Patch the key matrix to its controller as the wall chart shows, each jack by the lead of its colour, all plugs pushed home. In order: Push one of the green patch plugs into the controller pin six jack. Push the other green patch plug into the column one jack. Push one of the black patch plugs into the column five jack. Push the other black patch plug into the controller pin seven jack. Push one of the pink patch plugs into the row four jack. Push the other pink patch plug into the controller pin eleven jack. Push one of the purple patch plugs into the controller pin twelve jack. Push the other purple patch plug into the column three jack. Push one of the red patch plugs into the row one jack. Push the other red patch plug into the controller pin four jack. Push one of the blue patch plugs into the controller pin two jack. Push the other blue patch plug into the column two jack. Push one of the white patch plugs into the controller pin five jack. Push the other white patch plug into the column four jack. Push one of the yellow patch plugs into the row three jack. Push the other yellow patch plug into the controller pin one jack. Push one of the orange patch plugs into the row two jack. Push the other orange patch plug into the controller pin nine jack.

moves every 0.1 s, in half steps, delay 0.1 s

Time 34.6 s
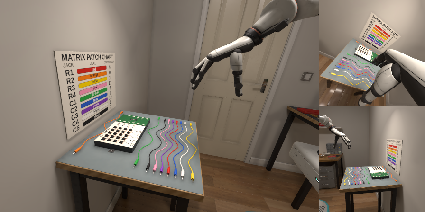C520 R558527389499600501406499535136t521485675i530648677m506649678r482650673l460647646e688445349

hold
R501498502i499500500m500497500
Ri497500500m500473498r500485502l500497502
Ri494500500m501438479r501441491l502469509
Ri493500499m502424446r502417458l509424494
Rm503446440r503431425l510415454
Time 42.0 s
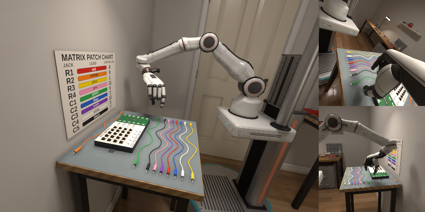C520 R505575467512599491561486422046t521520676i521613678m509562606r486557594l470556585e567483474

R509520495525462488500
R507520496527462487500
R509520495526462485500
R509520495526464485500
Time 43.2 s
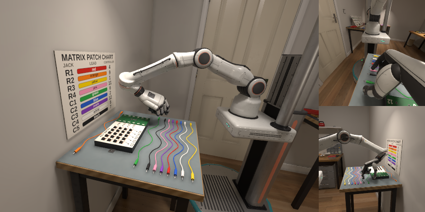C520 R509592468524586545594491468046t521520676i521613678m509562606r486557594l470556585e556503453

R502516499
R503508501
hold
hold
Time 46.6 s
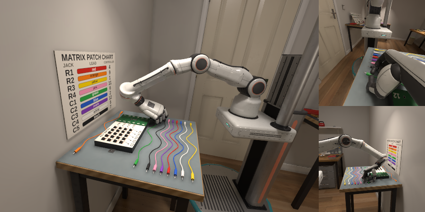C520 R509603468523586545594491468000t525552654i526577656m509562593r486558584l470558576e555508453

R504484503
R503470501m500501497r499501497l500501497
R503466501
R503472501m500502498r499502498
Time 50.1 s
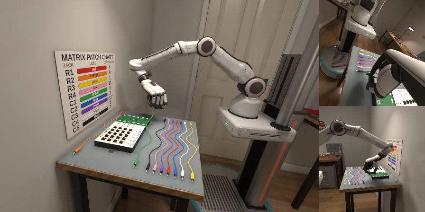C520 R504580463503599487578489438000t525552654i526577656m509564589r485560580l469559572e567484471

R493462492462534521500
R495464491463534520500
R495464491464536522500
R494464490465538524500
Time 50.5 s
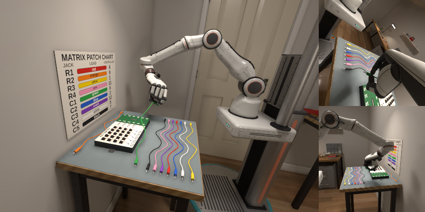C520 R501571459480591463561482423000t525552654i526577656m509564589r485560580l469559572e577473478

R493464488467540523500
R492464486470542524500
R492466482473544526500
R493468479478546526500
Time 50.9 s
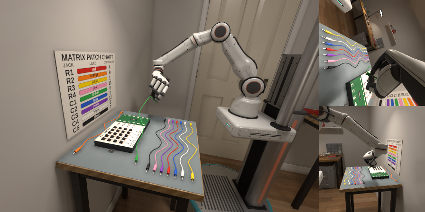C520 R498564456454577456541475412000t525552654i526577656m509564589r485560580l469559572e589463480

R491468475483546528500
R489470472489548529500
R488472466498548529500
R485476460504548528500
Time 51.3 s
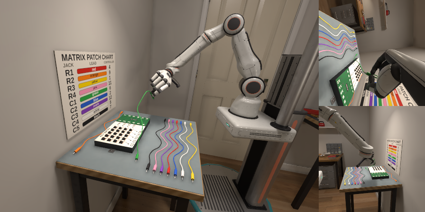C520 R493557451426561472513473405000t525552654i526577656m509564589r485560580l469559572e603453474

R481482458514546524500
R479490454521544521500
R479500454524538514500
R481514458524532507500
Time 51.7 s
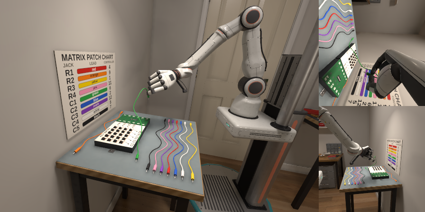C520 R486554443414550511481488403000t525552654i526577656m509564589r485560580l469559572e615448463

R486530467520522503500
R494542476513512499500
R498550488507504501500
R501554493
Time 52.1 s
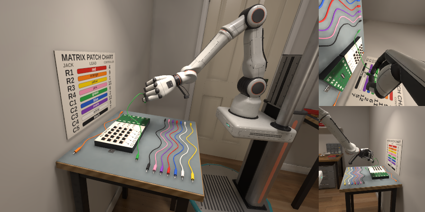C520 R484564439416549523472497404000t525552654i526577656m509564589r485560580l469559572e611449459

R502556499
R503556501
R503556501
R502554499
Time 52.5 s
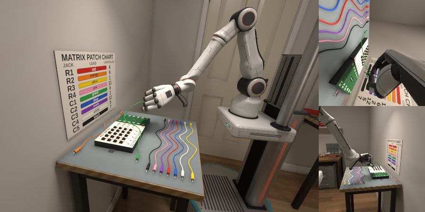C520 R484577439415548523472497404000t525552654i526577656m509564589r485560580l469559572e600454459

R502548499
R503542501
R501528502
R501516502
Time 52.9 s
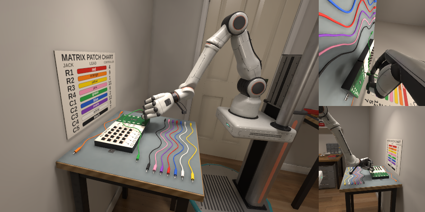C520 R484585439415548523472497404000t525552654i526577656m509564589r485560580l469559572e591459459

R503506501
hold
hold
R497498499503500496500
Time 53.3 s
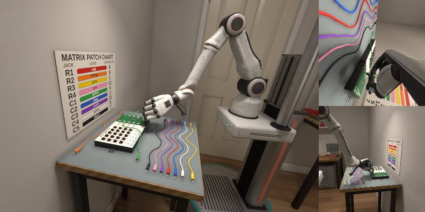C520 R484586439415548523472497404000t525552654i526577656m509564589r485560580l469559572e590459459

R491498496506500494500
R491500496506500494500
R496504497504500495500
R503504501
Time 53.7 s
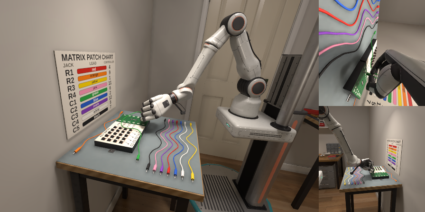C520 R482587438417551525472502404000t525552654i526577656m509564589r485560580l469559572e591459458

R508504502
R511506503
R513504502
R514500504
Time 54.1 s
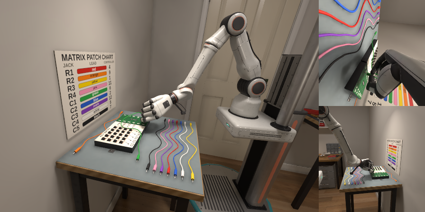C520 R483587439417551525472502404000t525553654i526577656m509564589r485560580l469559572e591459458

R515500503
R512502500497502499500
R511504499496502500500
R511506499
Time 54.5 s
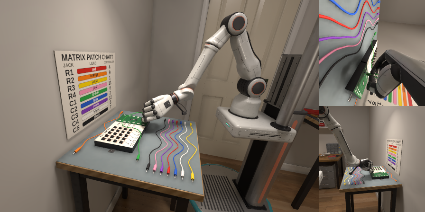C520 R484587438417551524472500404000t524553654i526577656m509564589r485560580l469559572e591459458

R509506500
hold
R505504502
hold
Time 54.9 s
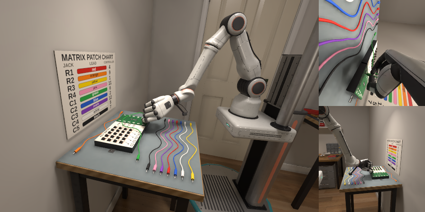C520 R485588438417551524472500404000t524553654i526577656m509564589r485560580l469559572e591459458

hold
R504502503t505521487r500501499
R505504502
R505506502
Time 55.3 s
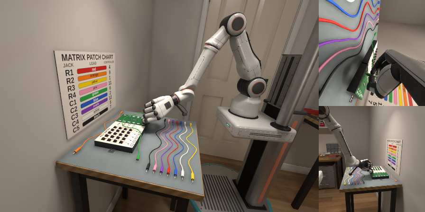C520 R485588438417550524472500404000t524553654i526577656m509564589r486561579l469559572e590459458

R505508502
hold
hold
R505510502
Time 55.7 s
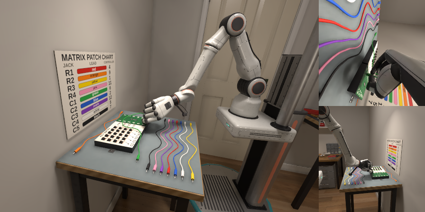C520 R485589438417550524472500404000t524553654i526577656m509564589r486561579l469559572e590460458

R508514502501500497500
R508520502
R508524502
R509526504500500496500
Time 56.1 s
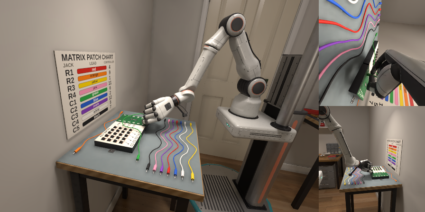C520 R485591438417550524472500404000t523553653i526577656m509564589r486561579l469559572e589460457

R511528503t504521488
R511530503
R511530503
R511526503
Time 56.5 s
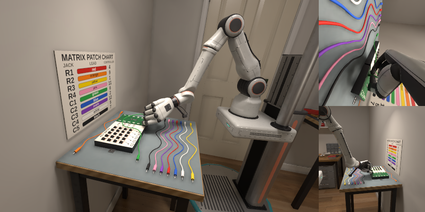C520 R485592438417551524472500404000t520553653i526578657m509564589r486561579l469559572e588461457

R511526503
hold
hold
R509514504t506516492i504483489
R506504503501500497500t502505498i501494497
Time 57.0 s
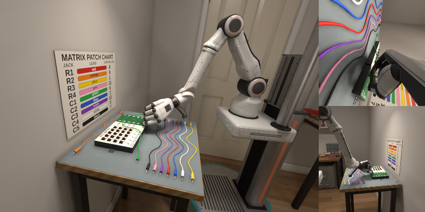C520 R485592438418551524472500404000t520553653i526578657m509564589r486561579l469559572e588461458

R505486502500500500500t500499500i500501500
R505466502t500498500
R511450499500500500500t499497500i500502500
R522448495499500494500t500497500i500503500
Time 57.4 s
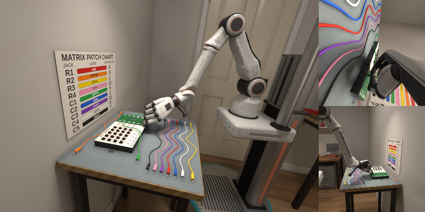C520 R487587438418552524472500404000t520551653i526579657m509564589r486561579l469559572e594457458

R538450490496500484500t502493501i499508500m500498506r500498505l501498504
R548452487494500476500t502488501i498513499m500499508l500498504
R550454486492500473500t502484501i498516499m499499508r500496506l501497508
R546458488491502471500t498483509i497517505m499500509r500498507l500499505
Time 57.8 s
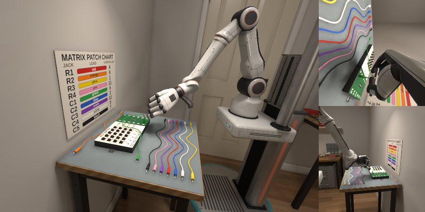C520 R495578435425563521472500404013t522542654i525590656m509563596r486559584l469557576e611449458

R540460489490502474500t497485516i497517515m500499508r500499506l501500505
R537460488489502476500t500486519i498514520r500501505l501500502
R531456485487506477500t502493513r500500503l501500502
R525446479484510479500t502496507m500500501r500500503l500500502
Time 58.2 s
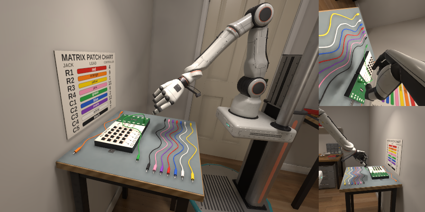C520 R505570432438577517471498404044t520521673i521612675m509562604r486557591l470556582e625446459

R515436469477514488500i500500501l500500502
R503432460472522495500t502499500
R492434452467526498500l501499501
R485440449464528497500t499500499
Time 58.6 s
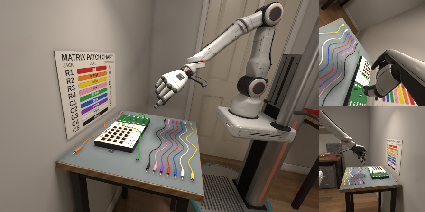C520 R507555422447584508456481413046t523520676i521613678m509562605r486557594l469556584e635445460

R483452450463528495500t498500500
R486462450464526493500
R487474452466526492500
R485484453466524489500
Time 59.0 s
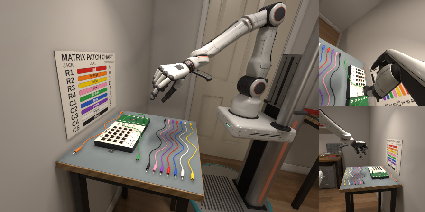C520 R504547411452588497439464429046t521519676i521613678m509562605r486557594l470555585e635445459

R485496456469522485500
R486504458471522484500
R488514458472522483500
R488522458471522482500
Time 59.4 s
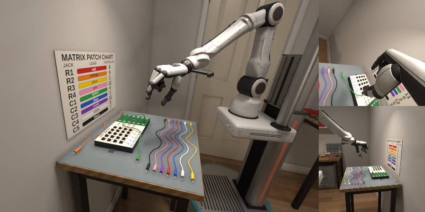C520 R501547400461591484423458451046t521520676i521613678m509562605r486557594l470555585e629445457

R487530459473522481500
R486538458474522478500
R487548457475524475500
R487556457476526474500
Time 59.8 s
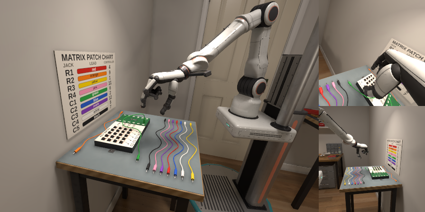C520 R498555390473592471410465474046t521520676i521613678m509562605r486557594l470555585e619447452

R487568457475526472500
R486578455475526472500
R486588458479526471500
R487592461483526473500
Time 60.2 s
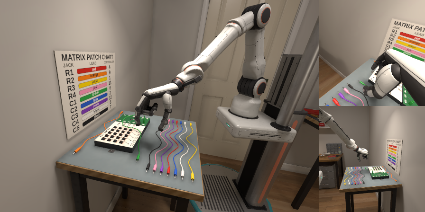C520 R496571378487590458401485498046t521520676i521613678m509562605r486557594l470555585e604454443

R492588473487520480500
R495580482490514487500
R499558494494508494500
R503536501
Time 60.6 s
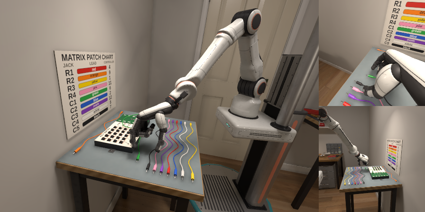C520 R494590372494587451401500512046t521520676i521613678m509562605r486557594l470555585e593462436

R502516503
hold
hold
hold
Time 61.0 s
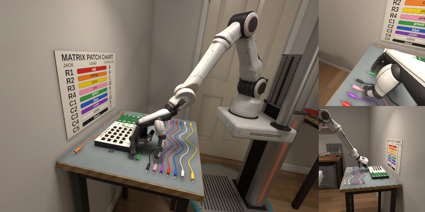C520 R494594372494587450401500513046t521520676i521613678m509562605r486557594l470555585e592463435

R504498503504496500500
R505498504509492500500
R506504503511490499500
R509510504511492499500
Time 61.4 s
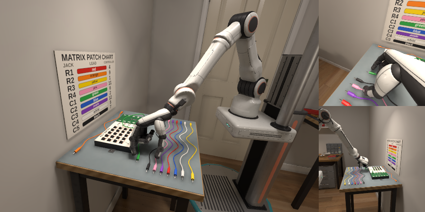C520 R495595372497589455400500508046t521520676i521613678m509562605r486557594l470555585e592463435

R511512503506494499500
R514510501
R522508502
R531504501
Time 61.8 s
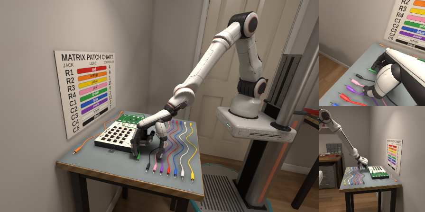C520 R497597372498591458400500505047t521520676i521615678m509562605r486557594l470555585e592463435

R537504500
R534504499i500497500
R522498502i500496500
R505492502
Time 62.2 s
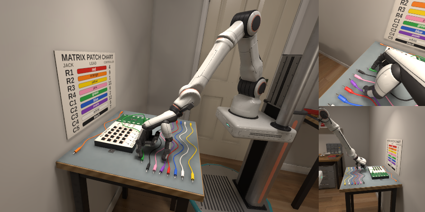C520 R503597372497591458400499505047t521520676i521615678m509562605r486557594l470555585e595461435

R487490501499496498500i500496500
R473490501500492500500i500498500
R468492504500492500500i500501500
R472494504500492500500
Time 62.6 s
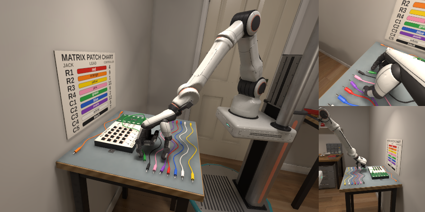C520 R499595372499591458400500501045t521519676i522611678m509562605r486557594l470555585e592462436

R480496505500494500500
Ri500501500
R499498503
hold
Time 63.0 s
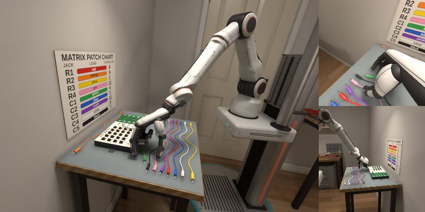C520 R496595373501591458400500498046t521519676i521613678m509562605r486557594l470555585e591463436

hold
R501502502502500503500t501503497i500496492
R500506500503500505500t501508490i501490482
R501510497506500506500t502511480i502489481
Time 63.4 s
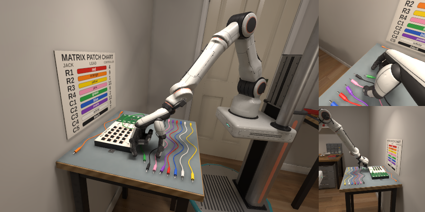C520 R495596372499591459400498498038t522524673i522606669m509562605r486557594l470555585e590464435

R499510498507502508500t500506485i502490488
R498512501508502510500i502490496
R499516503509502509500t500505496i501491499
R501516502t502511497
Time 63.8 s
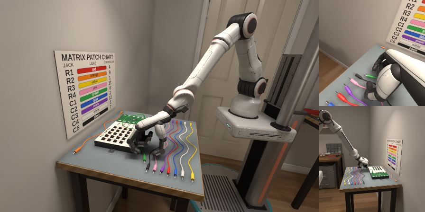C520 R494599372493593465400493499024t522531657i524593657m509562605r486557594l470555585e590465432

R501516502502502503500i501495500
R499512503t501507499i500496500
R502510503t500502499i500497500
Rt500501500
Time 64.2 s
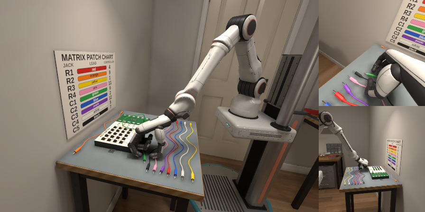C520 R494602373492594466400491500011t525542654i525588657m509562605r486557594l470555585e588467431

Rt499502500
R501502502t499503501
Rt499500500i500498499
Rt499499501i500499500
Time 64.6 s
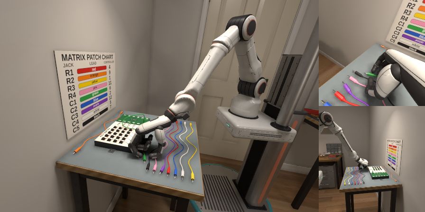C520 R494603373492594466400491500009t525544654i525588657m509562605r486557594l470555585e588467431

Ri500495500
hold
Ri500495500
Ri500495500
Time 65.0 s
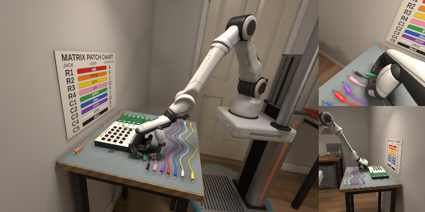C520 R494602373492594466400491500008t525543654i525583657m509561605r486557594l470555585e588467431

Ri501495500
Ri501494500
Ri501494500
Ri500494500
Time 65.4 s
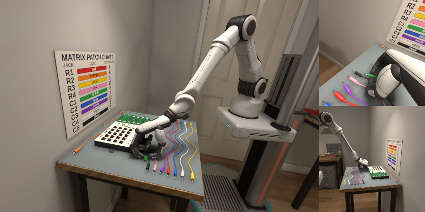C520 R494602373492594466400491500004t525543654i526577657m509561605r486557594l470555585e588467431

Ri500494499
Rt499505500i500497498
Rt500514497i502490494m500500497r500500497l500501498
Rt502522492i504484489m500499495r500500496l501500496
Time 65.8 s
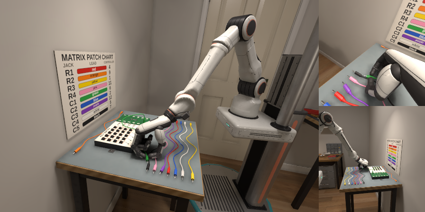C520 R494602373492594466400491500000t525545654i527572656m509561605r486557594l470555584e588467431

Rt503527488i505478485r500500496l501501496
Ri505478484m500500495r500500496l501501496
R501500502t502526487i505477484m500500495r500500496l501501496
R503496501t502527487i505477483r500501496
